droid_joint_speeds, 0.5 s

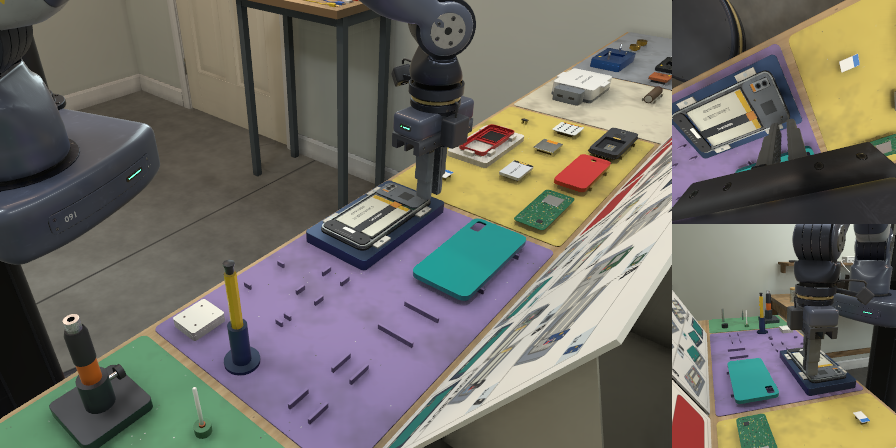R joints -26 59 67 -1 53 52, 561 239 47, 2 -1 -100, 42 91 0, 11. Torso joints 545. Base. Camera 713 -456 449, -33 77 -55, 92 38 -1

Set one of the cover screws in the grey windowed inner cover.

[-0.02, -0.01, 0.01, 0.03, -0.01, -1.39, 0.90, 0.000, 0.000, 0.000, 0.000]
